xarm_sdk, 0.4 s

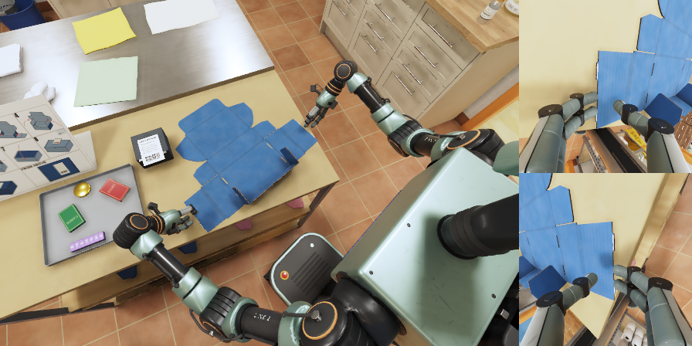R 508 -304 923, 2 56 -83, -3 -83 -56, 21, tips 0 -20 146, 12 18 146, -12 19 146. L 533 284 922, -2 -56 -83, -3 -83 56, 21, tips 0 20 146, 12 -19 146, -12 -19 146. Base. Camera 223 277 1780, 28 -30 -91, -69 -72 2
right.set_servo_cartesian([507.8, -304.2, 922.7, -146.0, 0.1, -2.2])
right.set_gripper_position(144)
right.move_thumb(0.0, -19.8, 145.6)
right.move_index(11.5, 18.4, 146.2)
right.move_middle(-11.5, 18.9, 146.4)
left.set_servo_cartesian([533.0, 284.2, 922.4, 146.0, -0.1, -2.3])
left.set_gripper_position(144)
left.move_thumb(0.0, 19.6, 145.7)
left.move_index(11.5, -19.0, 146.5)
left.move_middle(-11.5, -18.7, 146.5)
base.move(0.0, 0.0, 0.0)

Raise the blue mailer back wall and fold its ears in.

right.set_servo_cartesian([511.0, -299.2, 906.9, -146.0, 0.0, -2.2])
right.set_gripper_position(146)
right.move_thumb(0.0, -20.1, 145.7)
right.move_index(11.5, 18.8, 146.3)
right.move_middle(-11.5, 18.6, 146.4)
left.set_servo_cartesian([535.8, 278.7, 906.3, 146.0, 0.1, -2.2])
left.set_gripper_position(146)
left.move_thumb(0.0, 19.2, 145.4)
left.move_index(11.5, -19.1, 146.1)
left.move_middle(-11.5, -18.9, 146.4)
base.move(0.0, -0.1, 0.0)
